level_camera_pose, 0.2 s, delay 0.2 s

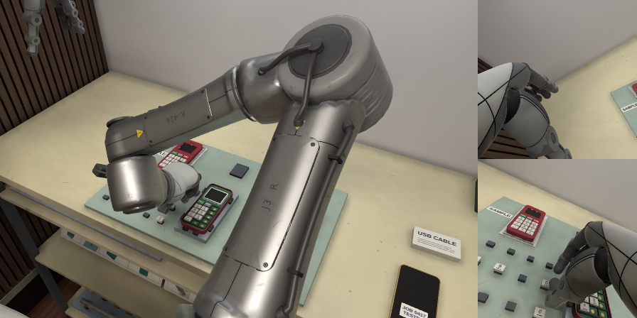R -125 585 552, -12 97 22, 56 -12 82, 0, tips 18 39 122, 19 63 124, 6 47 80, -10 44 71. L -351 305 719, 0 100 0, -32 0 -95, 104, tips 9 10 133, 25 -112 135, 7 -113 135, -11 -113 131. Camera 628, 1 65 76, 100 -2 0
R469646388488597522556488582000t500500500i500500500m500500500r500500500 L412576430500600500468500405104t500500500i500500500m500500500r500500500

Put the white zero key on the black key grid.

R467650388488597522556488582000m500500499r500500499
